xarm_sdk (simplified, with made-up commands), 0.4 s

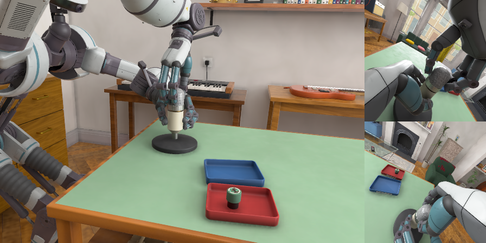R 650 -206 155, 1 0 -100, -29 -96 0, 43, tips 23 26 153, 31 91 155, 6 90 155. L 649 -204 79, 15 -89 -43, -99 -17 -1, 39, tips 23 -27 153, 31 -86 154, 6 -87 154. Camera 780 -1012 323, -13 95 -29, 99 15 3
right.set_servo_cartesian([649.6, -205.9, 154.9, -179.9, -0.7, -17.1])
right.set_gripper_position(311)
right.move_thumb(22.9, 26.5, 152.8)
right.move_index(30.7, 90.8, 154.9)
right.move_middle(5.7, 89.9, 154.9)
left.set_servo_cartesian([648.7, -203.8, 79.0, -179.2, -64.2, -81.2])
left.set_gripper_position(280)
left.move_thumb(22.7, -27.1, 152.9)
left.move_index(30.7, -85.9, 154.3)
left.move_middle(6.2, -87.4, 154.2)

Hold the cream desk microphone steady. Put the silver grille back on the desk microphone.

right.set_servo_cartesian([650.7, -204.5, 154.9, -179.8, -0.4, 7.0])
right.set_gripper_position(391)
right.move_thumb(22.5, 20.9, 152.8)
right.move_index(29.6, 96.6, 154.1)
right.move_middle(5.9, 96.6, 153.9)
left.set_servo_cartesian([648.5, -202.7, 72.8, -180.0, -63.9, -80.4])
left.set_gripper_position(173)
left.move_thumb(20.8, -65.0, 140.9)
left.move_index(29.5, -62.5, 147.2)
left.move_middle(6.5, -74.1, 150.3)
